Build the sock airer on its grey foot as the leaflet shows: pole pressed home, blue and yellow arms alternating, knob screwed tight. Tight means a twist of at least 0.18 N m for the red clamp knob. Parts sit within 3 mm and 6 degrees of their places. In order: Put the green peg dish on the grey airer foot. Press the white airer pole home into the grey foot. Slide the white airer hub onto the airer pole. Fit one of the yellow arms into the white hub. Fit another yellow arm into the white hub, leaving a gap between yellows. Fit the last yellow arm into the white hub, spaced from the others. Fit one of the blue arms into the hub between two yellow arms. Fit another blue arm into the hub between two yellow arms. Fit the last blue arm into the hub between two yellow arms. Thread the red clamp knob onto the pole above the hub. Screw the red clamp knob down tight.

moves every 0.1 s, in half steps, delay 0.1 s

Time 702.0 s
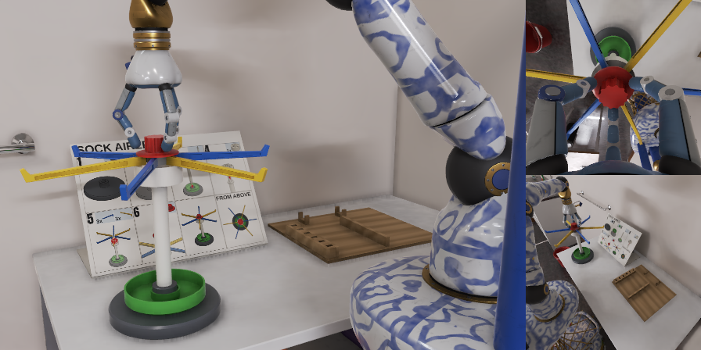C513 R452539470500600500598500521054t500465646i530517646m470517646e527477441

R500498500500386500500
R499498502500386500500
R499498502498386499500
R500498500498386499500
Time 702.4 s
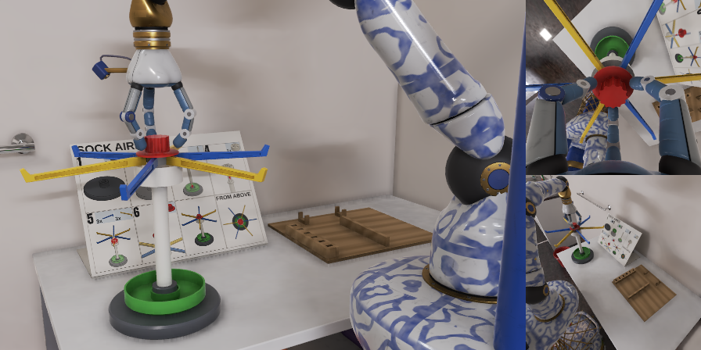C513 R452538471500600501548499588054t500465646i530518646m470517646e529476444

R500500500500386500500
R500500500501384498500
R499498502501386498500
R499498502500386500500
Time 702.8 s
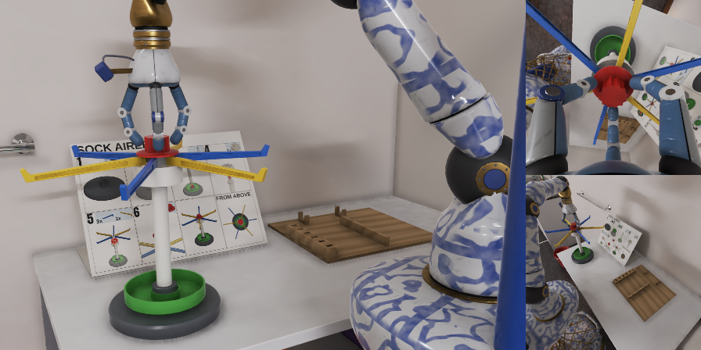C513 R452538471500600500465500594054t500465646i530518646m470517646e530476447

R500500500500384500500
R500500500501386498500
R498500499499386497500
R498500499498386499500
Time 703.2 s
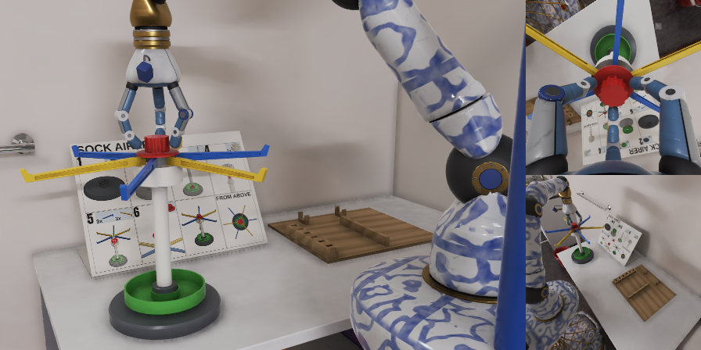C513 R451538471500600501406500534054t500465646i530518646m470517646e530476451

R500500500500386500500
R501498498500386500500
R501500498501386498500
R500500500501386498500
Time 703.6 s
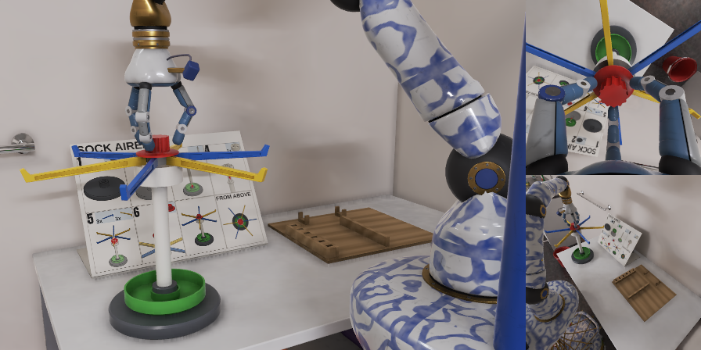C513 R451538471500600500413500451054t500465646i530518646m470517646e531476454

R500500500500386500500
R501500498500386500500
R501500498500388500500
R500500500501406498500
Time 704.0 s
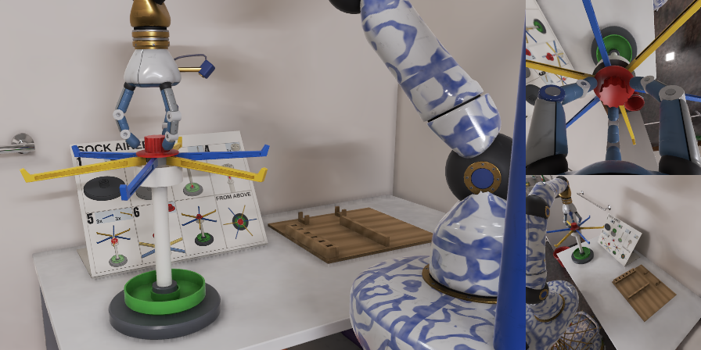C513 R451538470500600500491500400054t500465646i530518646m470517646e532477458

R500498500500430500500
R500498500500460500500
hold
hold
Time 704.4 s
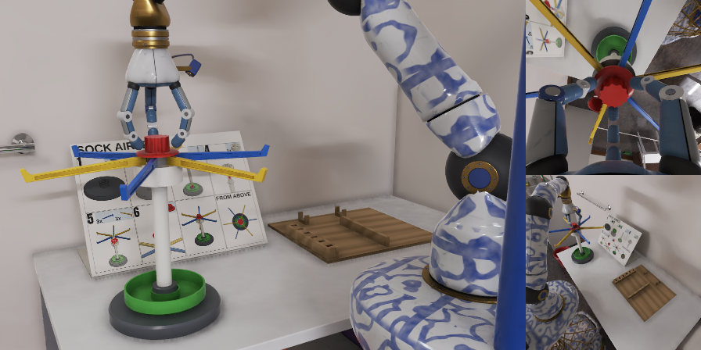C513 R451538470500600500533500406054t500465646i530518646m470517646e532477460

hold
hold
R500500500
R500504500
hold
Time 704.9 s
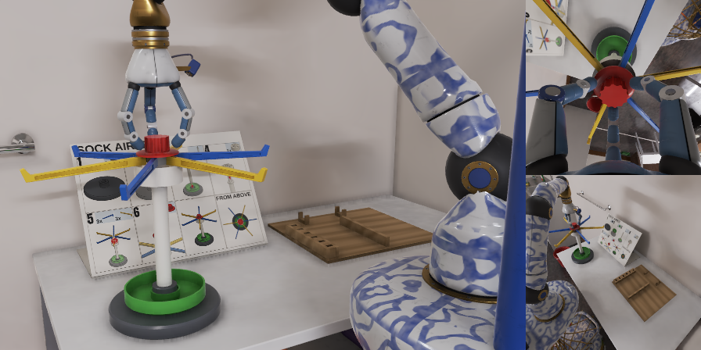C513 R451538470500600500534500406054t500465646i530518646m470517646e532478460

hold
hold
R501500498m501500500
R503500497t500505499i494496498m507496498
Rt500501500i499499500m502499500
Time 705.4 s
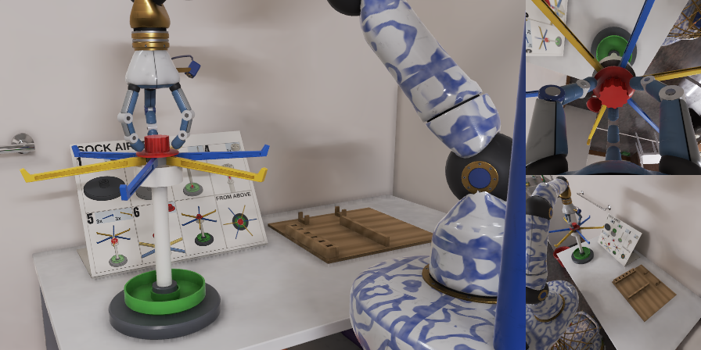C513 R451539470500600500534500406054t500465646i530518646m470517646e532477460

Rt500506501i495497501m505497501
R500498500t500510501i492496501m507496501
Rt500511500m505497500
Rt500509497i487493495m513493495
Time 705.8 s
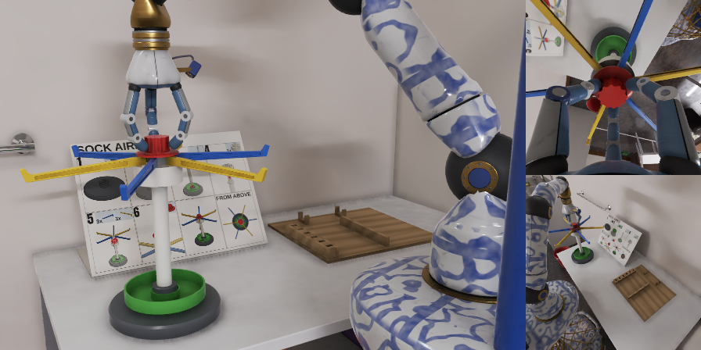C513 R452538470500600500534500406039t500472647i524514647m477513647e532477459

Rt500516492i480488489m521488488
Rt500519490i476486485m525485485
R500498500500504500500t500520491i476486486m525486486
R500498500500530500500t500521489i474484483m527485484
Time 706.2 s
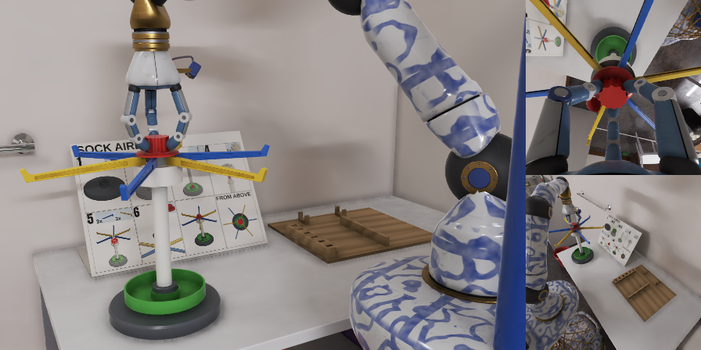C513 R452539470500600500533500406034t500474646i521513646m479512645e532477459

R500498500500562500500t500519491i476486486m524487487
R502498501500590500500t500515494i481489490m518489491
R502496501500606500500t500517493i478488488m520487489
R502498501500612500500t500519491i475486485m523485486
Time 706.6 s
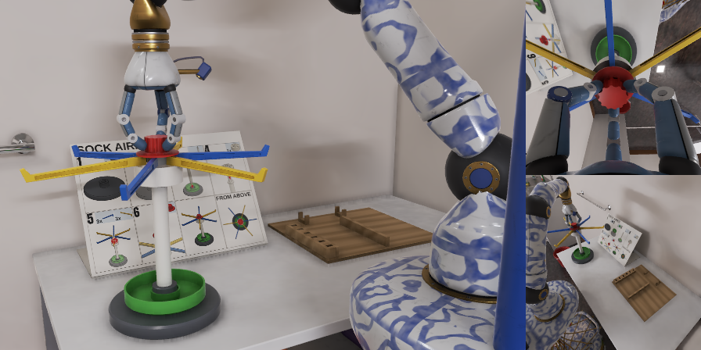C513 R451539470500600500482500402033t500475646i522512646m480512645e532477458

R502498501500614500500t500522490i472484483m526484484
R502498501500616500500t500522489
R502496501500616500500i473484483
R503496499499616502500
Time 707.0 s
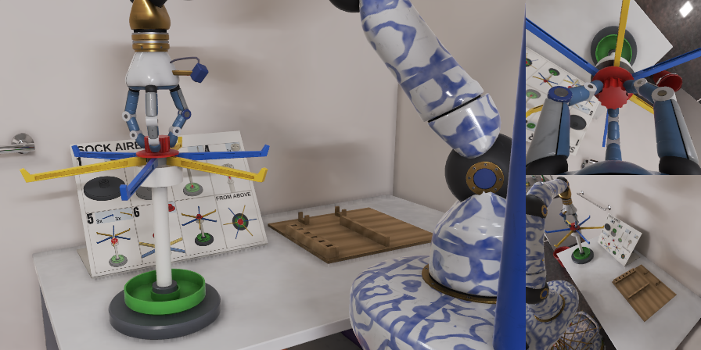C513 R451539471500600500414500449033t500475646i521512646m480512645e531476454

R503496499499614502500
R503496499500614500500
R503496499500616500500
R503496499499614502500
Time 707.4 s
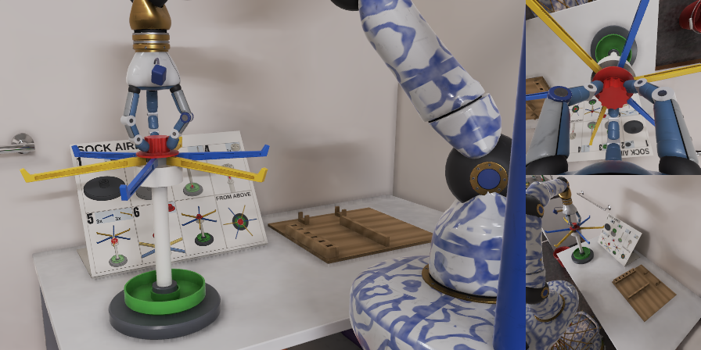C513 R452539471501600500405500532033t500475645i521513646m480512645e531476451

R503496499499614502500
R501496498499614502500e494500479
R501496498499616502500
R501496498499616502500
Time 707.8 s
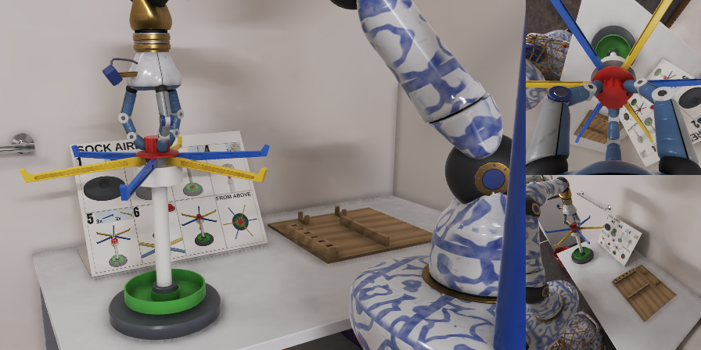C513 R452539471500600500473500596033t500475645i522513646m480512645e529476447

R501496498499614502500
R501496498502614501500
R501496498502616501500
R501496498501616503500
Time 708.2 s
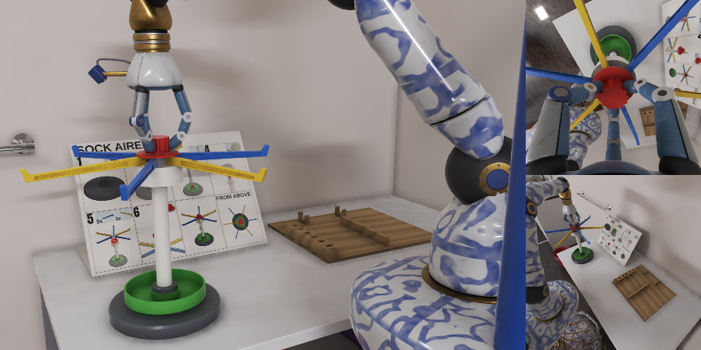C513 R452539470501600500546500589033t500475645i522513646m480512645e529476444

R501496498501614503500t500520490i472483482m525482484
R501496498501614503500
R500496500502612501500
R500496500500594500500
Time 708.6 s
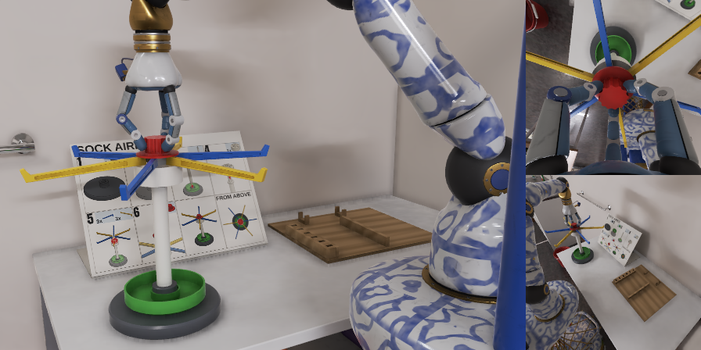C513 R452539470500600500597500523033t500475645i522512646m480512645e528477441

R500496500500570500500
R502496501502540501500
hold
Rt500516494i479487488m518487490
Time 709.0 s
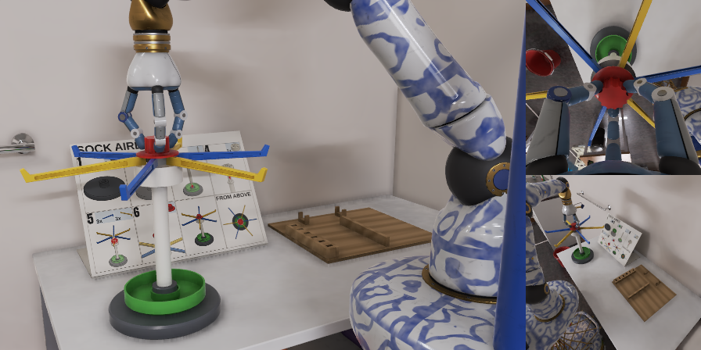C513 R452540470500600500598500479033t500475645i522512646m480512645e527477439

Rt500514494i480489489m516488491
hold
R500496500
Rt500508497i490494495m509494496
Rt500501500i500499500m501500500
Rt500499500i501500500m499500500
Rt500499500i501500500m499500500
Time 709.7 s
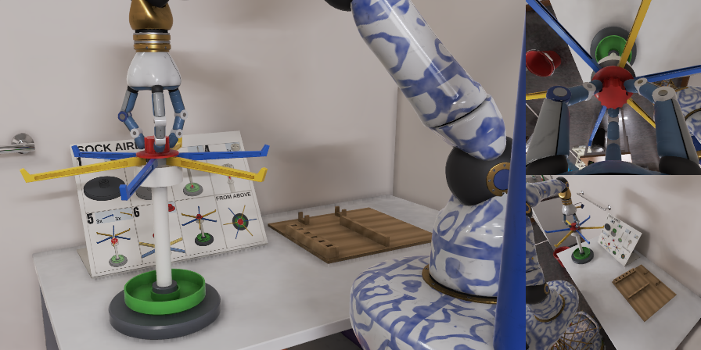C513 R452539470500600500598500480036t500473646i523513646m479512646e527477439

Rt500498500i501501500m499500500
Rt500498500i501501500m498501500
Rt500493500i506504499m492504500
Rt500494500m492504500
Rt500496500i505503500
hold
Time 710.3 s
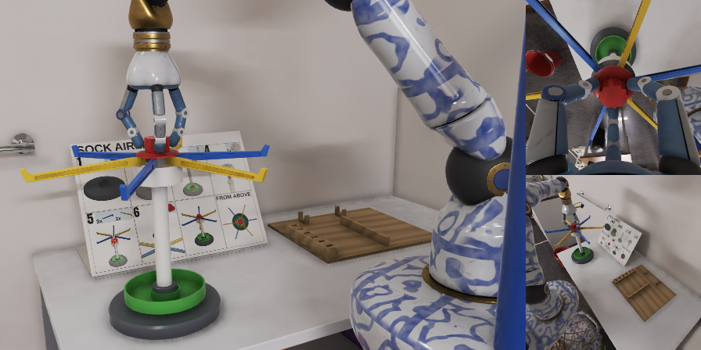C513 R452539470500600500598500480051t500466646i529517646m471516646e527477439

R500500500500484500500
R500502500500454500500
R501502503500424500500
R501500503500402500500
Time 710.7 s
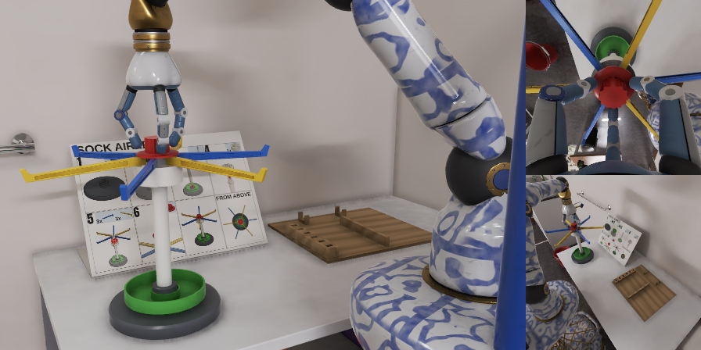C513 R452539470500600500600500495054t500465646i530517646m469517646e527477439

R501498503500390500500
R499498502501386498500
R499498502501384498500
R500498500498386499500
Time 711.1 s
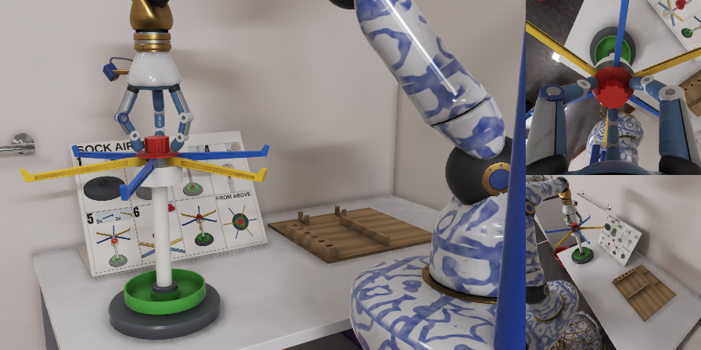C513 R452539471500600500574500568054t500465646i530517646m469517646e528476443

R500498500498386499500
R499498502500384500500
R499498502500384500500
R499498502500386500500
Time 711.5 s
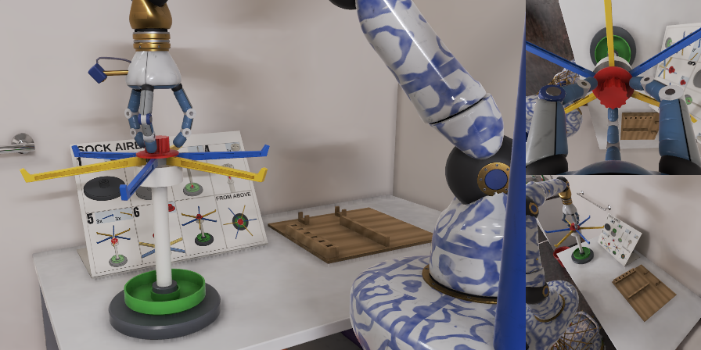C513 R452539471500600500496500600054t500465646i530517646m469517646e529476446

R498498499500386500500
R498500499501386498500
R500500500501384498500
R500500500499384497500
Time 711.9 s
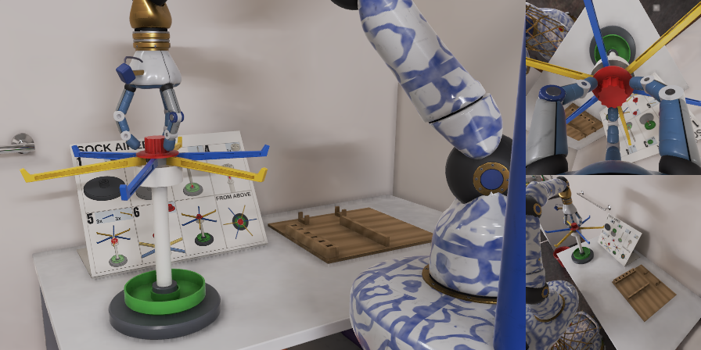C513 R451539471500600500416500554054t500465646i530517646m469517646e530476450

R500500500498386499500
R500500500500386500500
R500500500500384500500
R500500500501386498500
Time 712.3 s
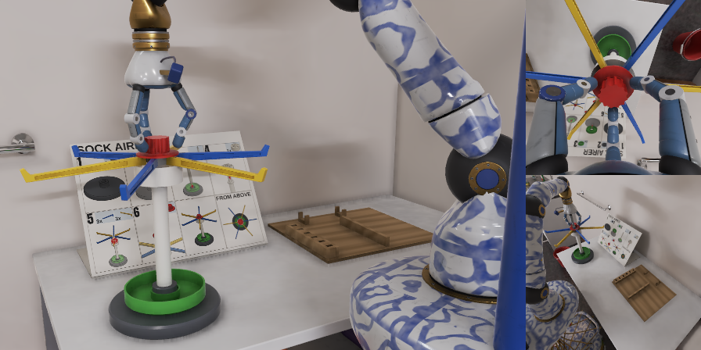C513 R451539471500600500402500481054t500465646i530517646m469517646e531476453

R500500500501386498500
R501500498500384500500
R501500498500386500500
R501500498500386500500
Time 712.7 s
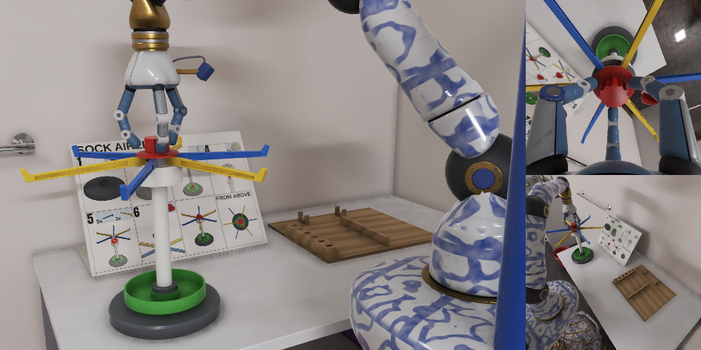C513 R451539471500600500451500413054t500465646i530517646m469517646e531477456

R501498498501396498500e500502506
R500498500501416498500
R500500500500444500500
hold
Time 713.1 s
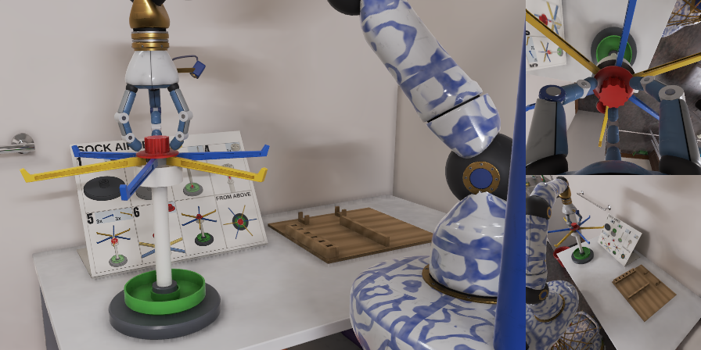C513 R451539470501600500524500403054t500465646i530517646m469517646e532477458

R500500500500494500500
hold
R500500500
R503498499i499500500
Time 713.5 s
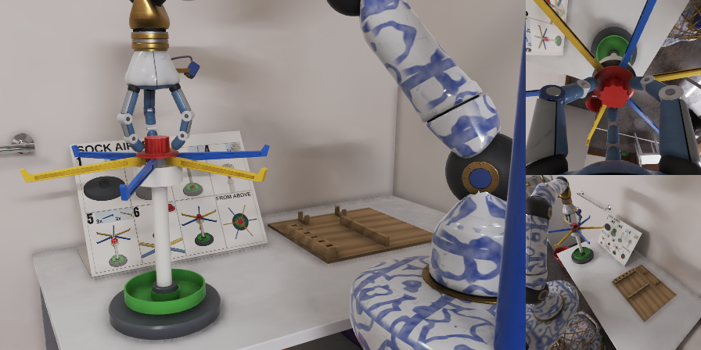C513 R451539470500600500535500406054t500465646i530517646m469517646e532478459

Rt500505499i493496498m506497499
R503500499t500501500i498499500m501500500
Rt500506501i495497501m505498501
Rt500510501i492496501m508496501
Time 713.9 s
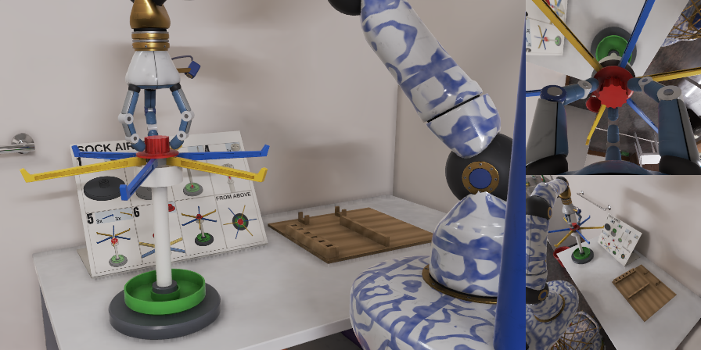C513 R452539470500600500535500406047t500468646i527515646m472516646e532477459

Rt500506499i492496498m508496498
Rt500515494i480489491m520489491
Rt500521489i475485484m525485485
R500498500500518500500t500519491i478487487m521487488
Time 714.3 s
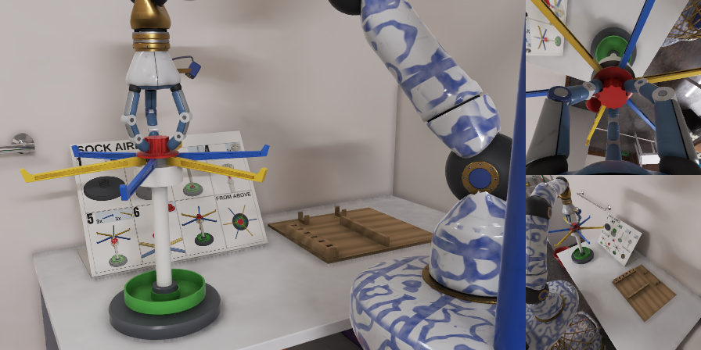C513 R452539470500600500535500406036t500473646i522513646m478513646e532477459

R500498500499546502500t500515494i482489491m517490492
R501498498499574502500t500514494i482489491m517489491
R500498500500594500500t500515493i480488489m518488490
R500500500500604500500t500518492i478487488m521486488
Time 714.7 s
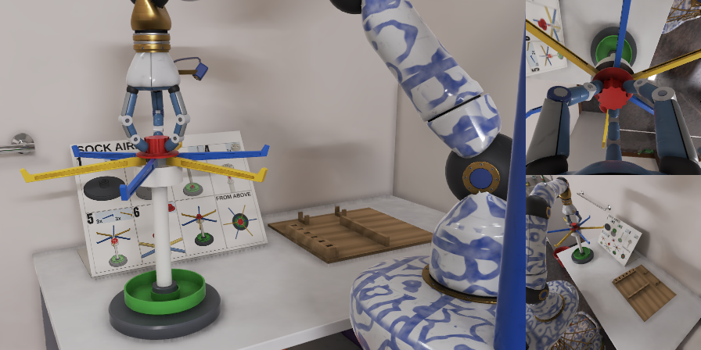C513 R452539470500600500504500400034t500474645i521512645m479513645e532477458

R500500500499608502500t500520490i475485485m524485485
R500498500499608502500t500522490i474485484m525484485
R500498500500608500500t500521490
R501498503500608500500
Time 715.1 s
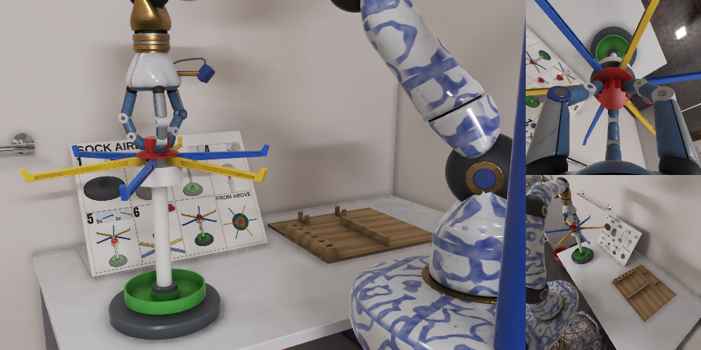C513 R452540470500600500431500427033t500475645i521512645m479512645e531476454

R501498503499606502500
R502498501501608503500
R502498501502608501500
R502498501500608500500
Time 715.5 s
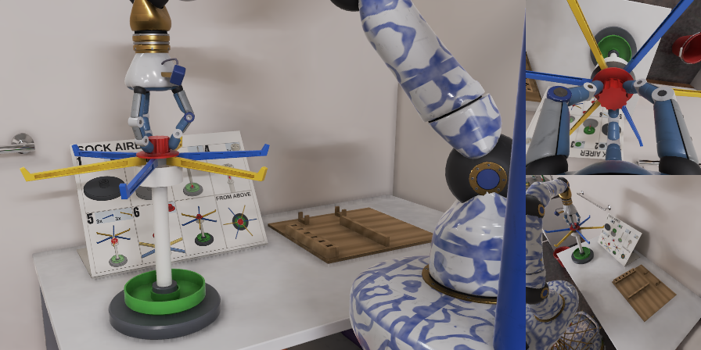C513 R452540470500600500400500499033t500475645i521512645m479513645e531476452

R502498501499606502500
R502498501501608503500
R504498501502608501500
R504498499502598501500
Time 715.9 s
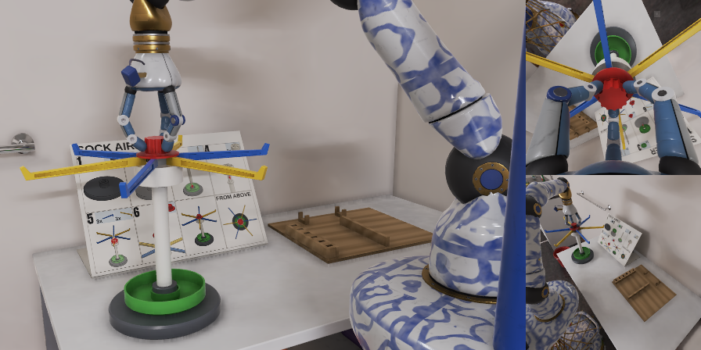C513 R452540470500600500430500572033t500475645i521512645m479513645e530476449

R503498499500580500500
R503498499500554500500
R503498499500526500500m524483484
hold
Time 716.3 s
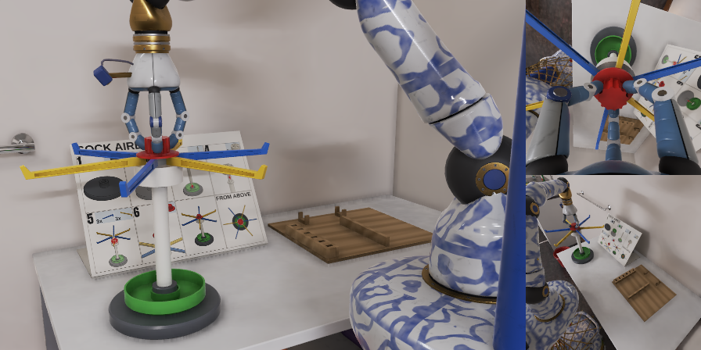C513 R452540470500600499483501598033t500475645i521512645m479513645e529476447

hold
R504498499503528499500
R504498499503560499500
R503498499500572500500
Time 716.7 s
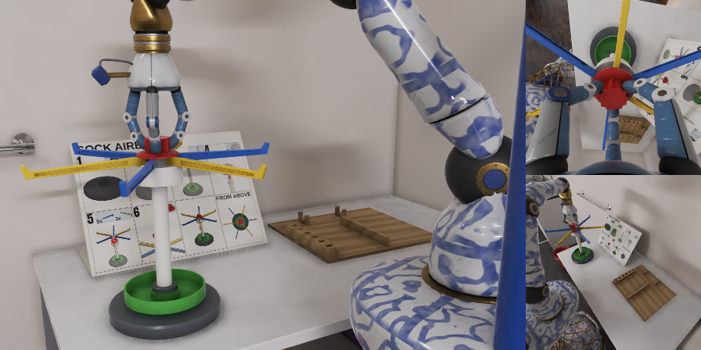C513 R452540471500600500494500600033t500475645i521512645m479513645e529476446

R503498499500572500500
R504498499500572500500
R503498499500572500500
R503496499500574500500m523482484
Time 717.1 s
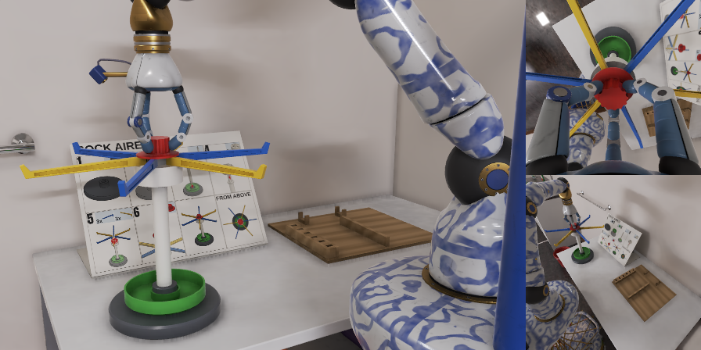C513 R452540471500600500552501585033t500475645i522511645m480513645e529476444

R503496499501570498500
R502498501501544498500i471488484m521480485
hold
Ri469491483m519478485
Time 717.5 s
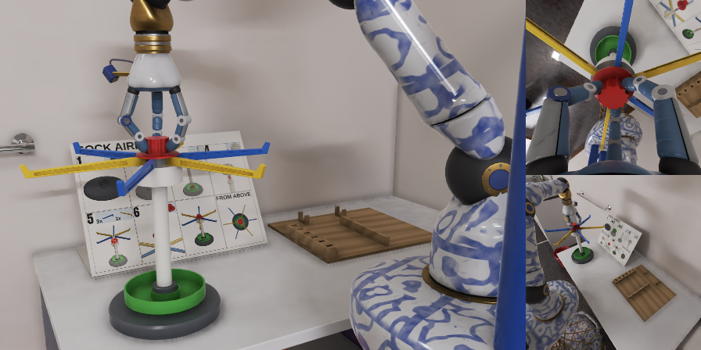C513 R452540470500600500581500559033t500475645i524508645m482514645e528476442

hold
Rt500516494i475493489m517486490
Rt500505498i491497497m505494497
Rt500499500i501500500m500501500
Rt500499500m499500500
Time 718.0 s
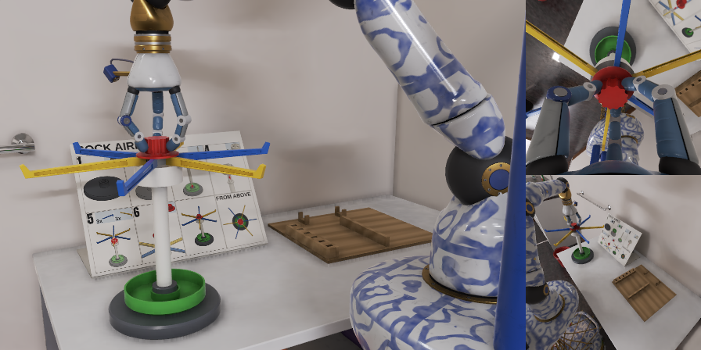C513 R452540470500600500581500559035t500474646i525508645m482515645e528476442

R500498500t500499500i501501500m499500500
Rt500499500i501502500m498500500
Rt500495500i505505500m493502500
Rt500489500i507508500m487504500
Ri506508501m489503501
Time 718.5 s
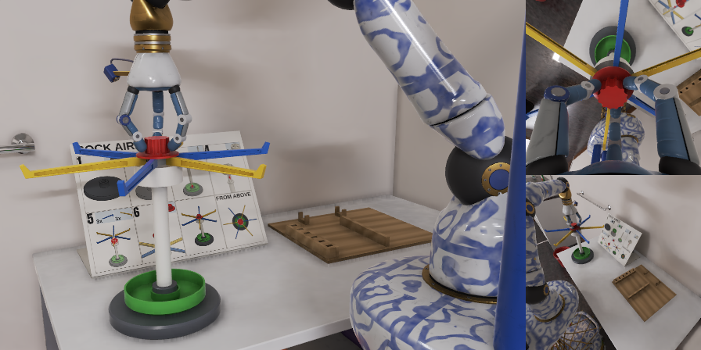C513 R452540471500600500581500558041t500471646i527510645m479516645e528476442

Rt500495501
R500496500i501503501
R500482500501498503500
R503468499503496505500t500497500i503503500m496501500
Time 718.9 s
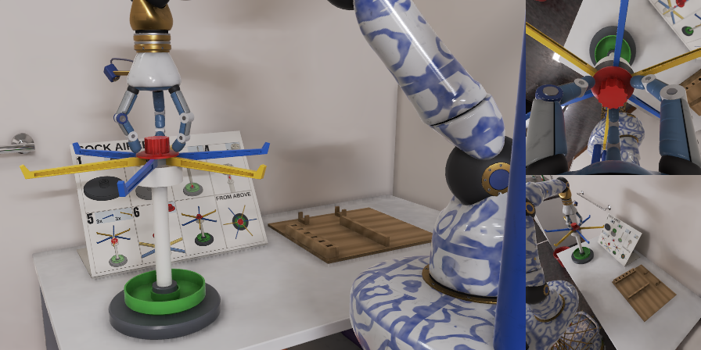C513 R452539471500600500581500558059t500462647i533518646m468519646e528477442

R508460496502492507500t500491500i508505500m492504500
R514458496503488509500t500486500i512508500m487507500
R532460492506484515500t500488500i511507500
R547462486508478520500
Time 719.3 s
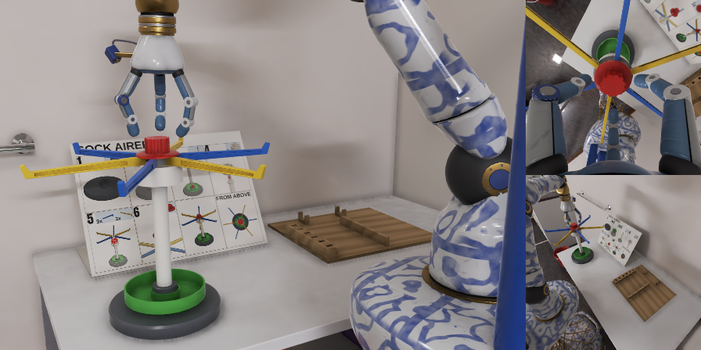C513 R453532470495600502578503563074t500454647i539522647m461522646e533473442

R554466484509476522500i503502500
R556468485510476520500
R556470485512476521500
R556470485512476521500
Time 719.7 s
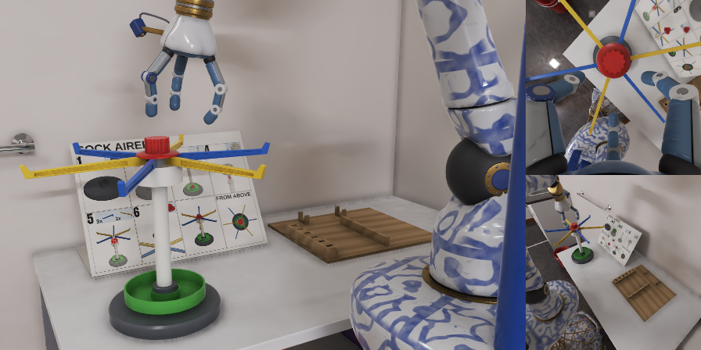C513 R464524467479597506565510575089t500447647i545527647m455526646e555464439

R556470485513476519500
R549472485513478517500
R531482489509486509500
hold
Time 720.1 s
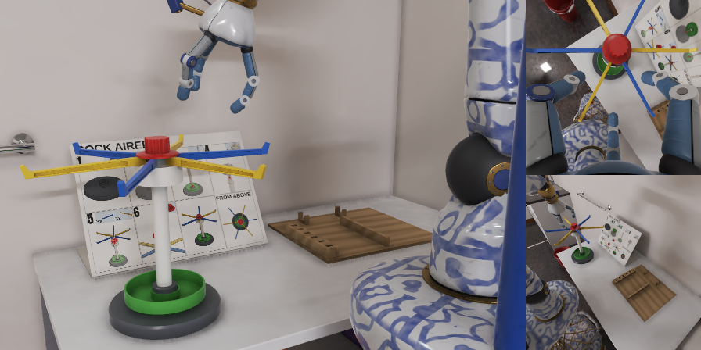C513 R475518464462592510549511587089t500447647i546527647m455526646e578461439

hold
R499500502
R502498501
hold
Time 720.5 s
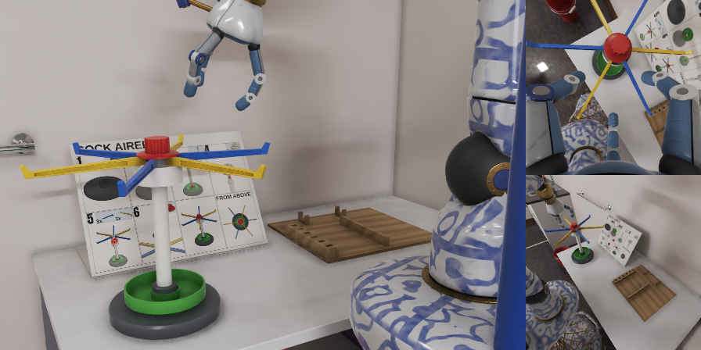C513 R476517464461591511547510588089t500447647i546527647m455526646e580461439

hold
hold
hold
hold
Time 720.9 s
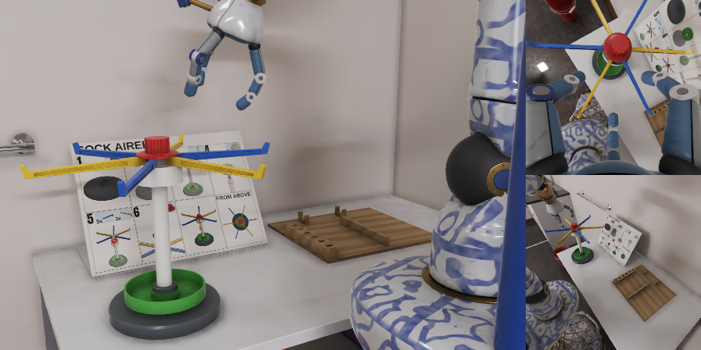C513 R476517464461592511547510588089t500447647i546527647m455526646e580461439

hold
hold
hold
hold
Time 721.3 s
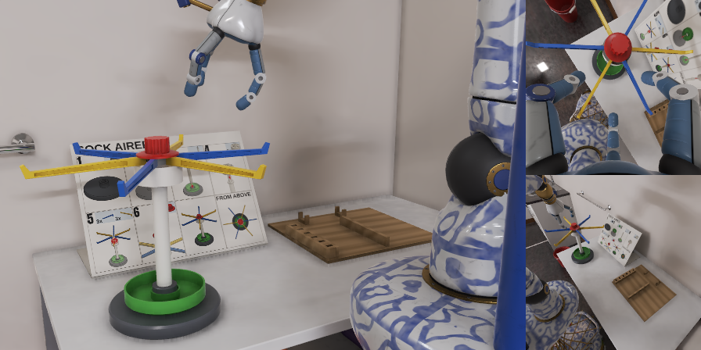C513 R476517464461592511547510588089t500447647i546527647m455526646e580461439

done
